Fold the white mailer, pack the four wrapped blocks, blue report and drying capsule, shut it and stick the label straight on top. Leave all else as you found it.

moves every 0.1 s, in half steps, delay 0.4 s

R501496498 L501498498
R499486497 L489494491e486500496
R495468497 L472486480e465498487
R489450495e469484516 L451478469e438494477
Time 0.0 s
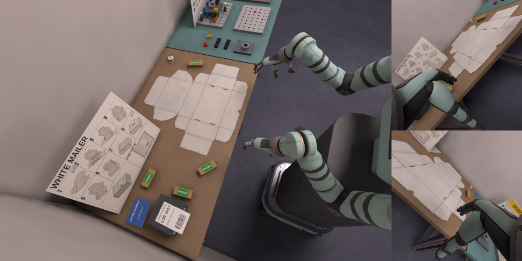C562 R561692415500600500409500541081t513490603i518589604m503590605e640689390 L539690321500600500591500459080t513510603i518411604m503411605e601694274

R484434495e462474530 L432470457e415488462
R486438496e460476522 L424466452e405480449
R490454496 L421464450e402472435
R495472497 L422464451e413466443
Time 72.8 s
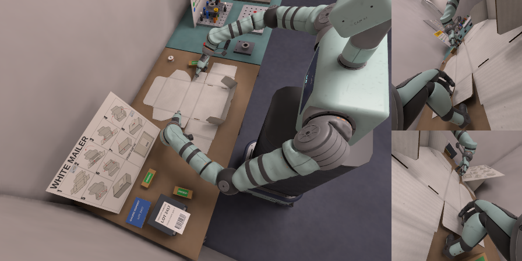C562 R483723449480598491439481423030t513510591i513568592m505537562e573664473 L454720372490597522498522402029t513490591i513432592m505464563e510680291

R500496493 L504500505
R498494492 L504498505
L504496505
R500492493t501502499 L504494505t501498499
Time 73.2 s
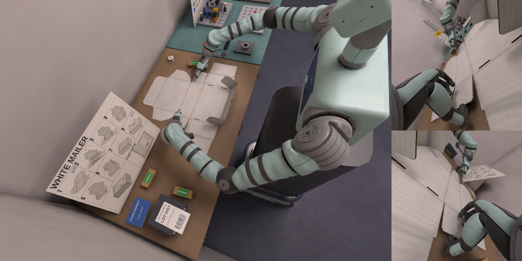C562 R482724447480598492439481423031t512509591i513568592m505537562e572663473 L455721374490597522498522402030t512491591i513432592m505464563e510680292

R500490493t502503499 L504494505t502498499
R499490494499500502500 L505494503503500499500t502497499
R500490493t502503499 L505492503
R500490493497500501500t502503499 L504494505503500499500t503497499
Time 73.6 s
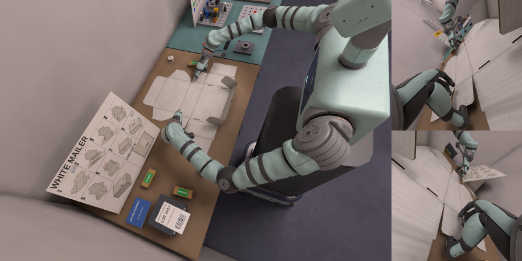C562 R482723447480598492439481423032t512508591i513568592m505537562e572663473 L455720374490597522498522402031t512491591i513432592m505464563e510680292

R500490493496500502500t502503499 L504494505t503497499
R500490493t502503499 L504494505503500499500
R501490491498500503500t502503499 L504492505504500500500t503497499
R501488491 L506492506
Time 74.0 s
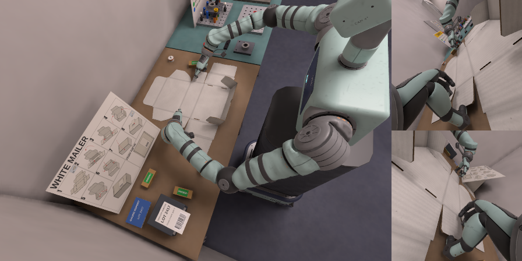C562 R482721447480598491439480423031t512509591i513568592m505537562e572662473 L455719374490597523498523403030t512491591i513432592m505464563e510680292

R498488492496500502500 L506492506
R498488492495500504500t503503499 L506492506504500500500
R499488490495500504500 L506492506
R499486490495500504500 L506492506504500500500t503498499
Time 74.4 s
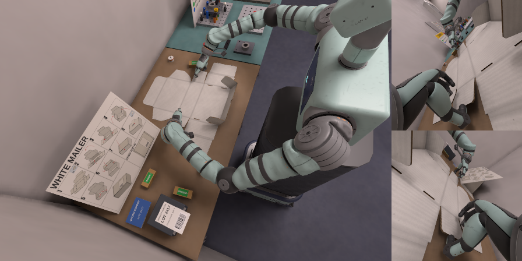C562 R482720446478597490439478424030t512510591i513568592m505537562e573662474 L455718374490596525498524403029t512490591i513432592m505464563e510680291

R499484494495500504500t501500500 L502490504504500500500
R502482494495500504500 L503488502506500499500
Rt500499500 L504490500t500501500
R502494497t499499500 L503494499t499501500
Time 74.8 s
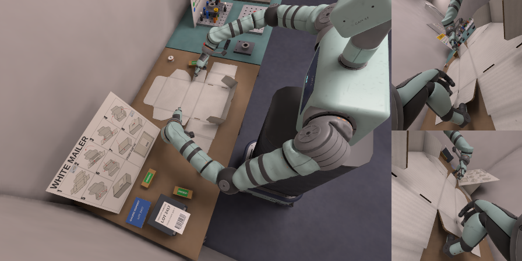C562 R481718445476596486440474424027t515513590i513568592m505537562e574663474 L456717376490596527498527404027t515488590i513432592m505464563e510681291

Rt499499500 Lt499502500
R501496498t499498500 Lt499502500
Rt499499500 Lt499502500
Rt499499500 Lt499501500
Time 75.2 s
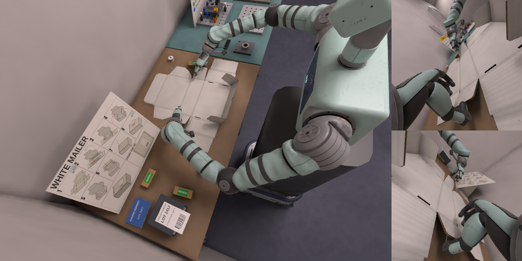C562 R481716444474595484441471425028t515512590i513568592m505537562e575663475 L456715376491595529498529404027t515488590i513432592m505464563e510681291

Rt499499500 Lt499501500
Rt499499500
Lt499500500
hold
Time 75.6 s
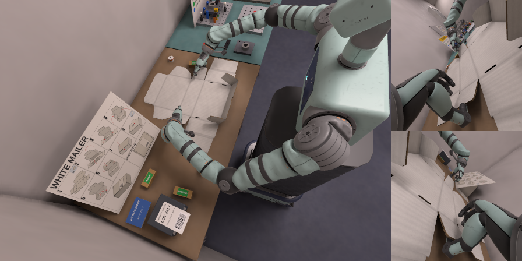C562 R481716444474595484441471425029t514511591i513568592m505537562e575663475 L456716376491595529498529404029t514490591i513432592m505464563e510681291

hold
hold
R492484502498494503500 L506486509504496500500
R481472504493490507500 L509474520511494502500
